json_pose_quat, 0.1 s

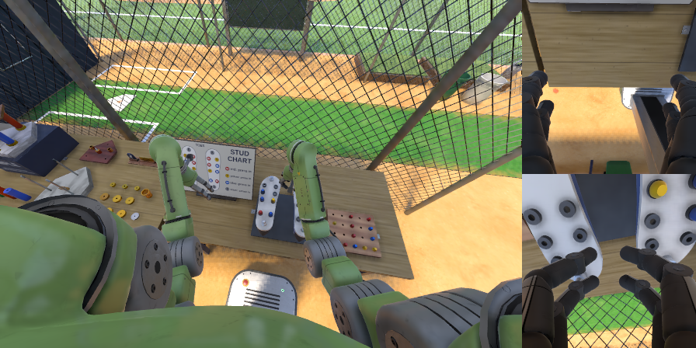R 522 -53 248, 14 -1 -99, 16 99 1, 24, tips 18 -20 146, 18 20 146, -18 19 146, -18 -20 146. L 397 351 286, 0 0 -100, 0 -100 0, 126, tips 18 74 147, 18 -74 147, -18 -74 147, -18 74 147. Base. Camera 104 13 917, 56 10 -83, 18 -98 0
{"right": {"position": [0.522, -0.053, 0.248], "rotation": [0.071, 0.078, 0.994, 0.000], "gripper": 0.024, "thumb": [0.018, -0.020, 0.146], "index": [0.018, 0.020, 0.146], "middle": [-0.018, 0.019, 0.146], "ring": [-0.018, -0.020, 0.146]}, "left": {"position": [0.397, 0.351, 0.286], "rotation": [0.000, -1.000, 0.000, 0.000], "gripper": 0.126, "thumb": [0.018, 0.074, 0.147], "index": [0.018, -0.074, 0.147], "middle": [-0.018, -0.074, 0.147], "ring": [-0.018, 0.074, 0.147]}, "base": [0.000, 0.000, 0.000]}

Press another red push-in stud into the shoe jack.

{"right": {"position": [0.524, -0.107, 0.248], "rotation": [0.070, 0.079, 0.994, -0.004], "index": [0.018, 0.019, 0.146]}, "left": {"position": [0.397, 0.352, 0.286], "rotation": [0.001, -1.000, 0.000, 0.000]}}
